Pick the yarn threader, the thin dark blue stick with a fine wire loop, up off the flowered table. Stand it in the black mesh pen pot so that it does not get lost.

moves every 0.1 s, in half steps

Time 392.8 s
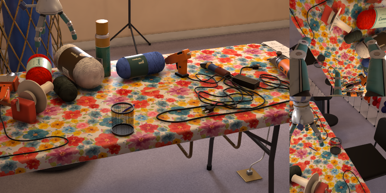C526 R418634640500600500543500590142t500418647i571541647m429541647e390572698

R499498503
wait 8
R503498503t500501500i499500500m501500500
R522500501497496499500t500512500i490494500m510494500
R545504496497492497500e530516489
R573510490494488496500t500510499i491495499m509495499e551522488
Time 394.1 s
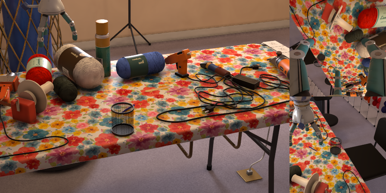C526 R422635639501600499541501591128t500428647i562536647m438536647e392573698

R591516486494486496500t500507499i491495499m509495499e571524489
R605524483492484495500t500506500i490495500m510495500e590520495
R613532482492482495500t500505500i490494500m510494500
R613540482492482495500t500506500i489494500m511494500
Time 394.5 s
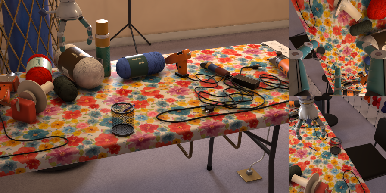C526 R439639636503600496533502594106t500436647i551530647m449530647e407576697

R613550482490482495500t500507500i490494500m510494500
R607560484490484495500t500508500i490494500m510494500
R606564482488484496500t500509500i490494495m510494495
R594574484490484495500t500509500i490494492m510494492
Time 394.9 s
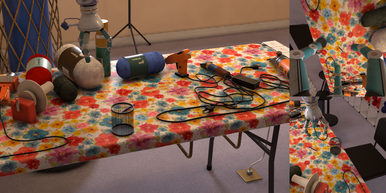C526 R459650632506600493523505597080t500446646i539523646m461523646e425579697

R586578485488484496500t500509500i488493487m512493487
R570578487490486495500t500511495i490494490m510494490
R554574491490488497500t500512492i490494494m510494494
R538558492490490497500t500512489i491495498m509495498
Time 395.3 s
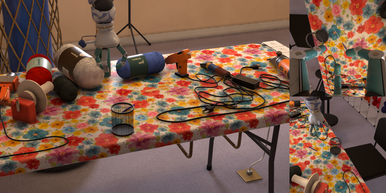C526 R472664629509599489514509599050t500460642i525515633m475515633e438580696

R522546496493492498500t500513491i490494500m510494500
R510528498t500510494i496498500m504497500
Rt500507497i496497500m505497500
Rt500505499
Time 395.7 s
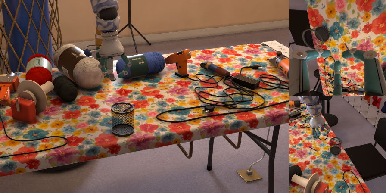C526 R476671628510599487511512599029t500473633i518510633m483510633e441580695

Rt500504500
Rt500504500m501500500
Rt500503499i498499499m502499499
Rt500506498i493497496m507496496
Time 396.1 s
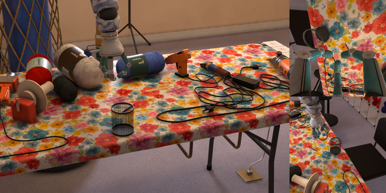C526 R476671628510599487511512599022t500478632i516508633m485509633e441580695

R497496503t500502500i498499499m502499499
R498494505t500505498i494497496m505497496
Rt500502501i503502502m496502502
Rt500501501
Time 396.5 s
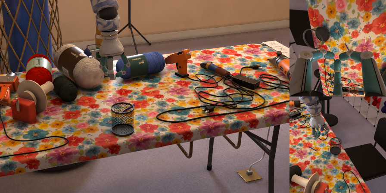C526 R476670628511599487511512599012t500483631i511506630m489506630e440581696

hold
hold
R497502503
R499512503e500512496
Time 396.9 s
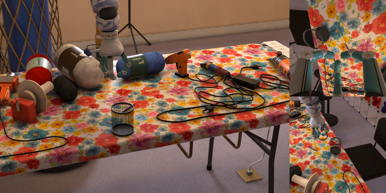C526 R476670628511599487511512599018t500483632i515508632m485508632e440581696

R499526503e500528496
R499544503e500544496
R499556503e502548495
R499562503e504550494
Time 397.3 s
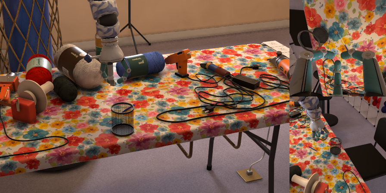C526 R475678628510599487511512599018t500483632i515509632m485508632e440588696

R499558503e504550494
R499554503e502550495
R500550504e501550497
R500548504e501548497
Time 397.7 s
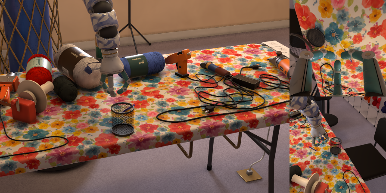C526 R475688628511599487511512599018t500483632i515509632m485508632e440598695

R499546503e503546497
R499546503e503546497
R499540503e499550498
R499528503e499540498
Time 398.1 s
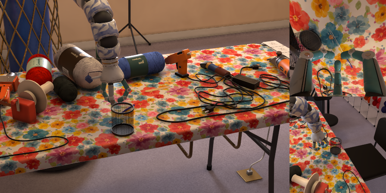C526 R475697628511599487511512599018t500483632i515509632m485508632e440607696

Re499520498
hold
hold
R503518503499500498500
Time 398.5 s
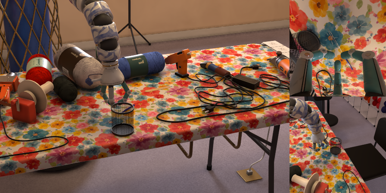C526 R476699628511599487511512599018t500483632i515509632m485508632e440610696

R509534501497500497500
R509544501
R507544502497500497500
R503540503
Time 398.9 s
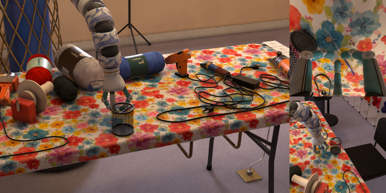C526 R477706628512598486511513599018t500482632i515509632m485508632e441610694

R501536504
R499528503
R497520503
R500514504t500505500i499499502m504498500
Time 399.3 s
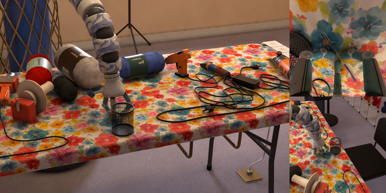C526 R477711628512598485511514598017t500482632i513508630m485508632e441611691

hold
Rt500505500m504498500
R503512503t500504500i499500503m504498500
Rt500504500m504498500
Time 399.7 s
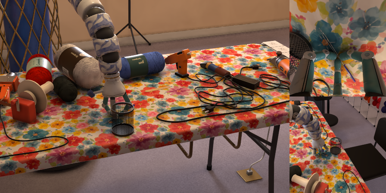C526 R477711628511598486511513599009t500488632i512507630m490506632e440610690

R501512502t500504500m504498501
Rt500504500i503502503m504498501
Rt500504501m504498501
Rt500501500i501501502m501500500
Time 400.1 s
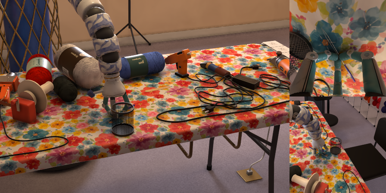C526 R477711628512598486511513599003t500493633i512507630m494504632e440610690

Rt500502498i498498500m503498497
R501512504t500503498i497498500m504497497
R503504501e485530512
R503494501e479550523
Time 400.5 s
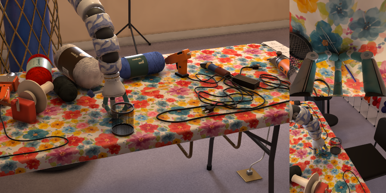C526 R477711628511598486511513599001t500494632i510506629m495504632e440611690

R501478502e472558527
R498460505i499499500e470548524
R498442505t500503498i499499500e477526519
R498436505m504496497
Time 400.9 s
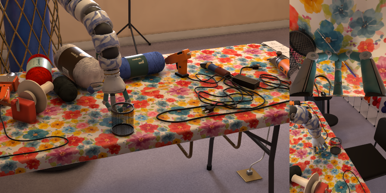C526 R477705628512598485511514598000t500494632i509505630m495504632e436620695

R501434502
R499442503
R497462503
R499480503
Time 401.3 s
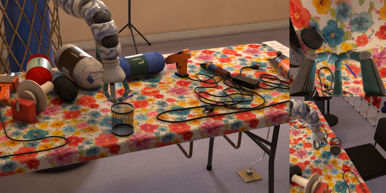C526 R477696628513598485511514598000t500494632i509505630m495504632e434619696

Rm503497498
Rt500502499i500501501m502497499
hold
R498494501498500501500
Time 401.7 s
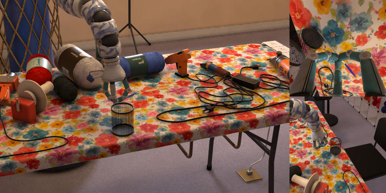C526 R477695628513598485511514598000t500493633i509506631m494504633e434619696

R497482486492500501500m503497498
R495466470482502504500
R493450452472504506500
R492438439467504508500
